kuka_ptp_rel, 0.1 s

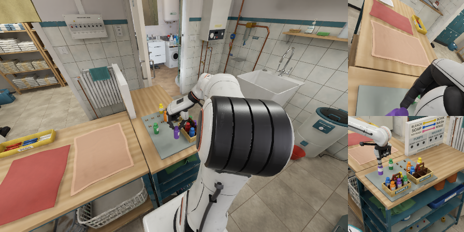R joints 37 -2 114 12 91 -134, 448 -124 163, 0 1 -100, 53 85 1, 6, tips 21 46 176, 23 84 178, 9 62 96, -14 57 86, -30 57 77. Torso joints 474. Base. Camera 16 117 670, 67 -35 -65, -46 -89 0

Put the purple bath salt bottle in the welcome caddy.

PTP_REL {A1 1.41, A2 0.75, A3 -3.01, A4 -0.05, A5 0.37, A6 2.51}
GRIP(0.0)
SET_ring({ring_x -0.9, ring_y 0.2, ring_z -1.1})
SET_little({little_x -0.1, little_y 1.3, little_z -0.7})
